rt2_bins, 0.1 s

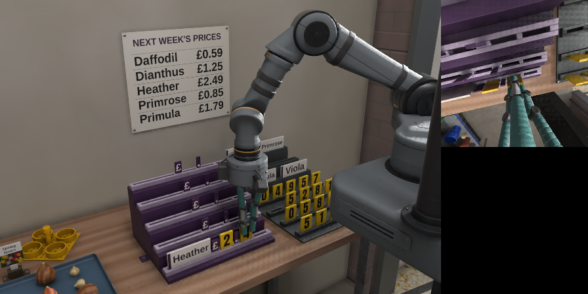R 382 210 58, 0 0 -100, 51 -86 0, 14. Base. Camera -351 718 623, 80 -48 -36, -52 -86 -2

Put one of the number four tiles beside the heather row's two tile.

0 128 128 128 128 128 128 212 128 128 128
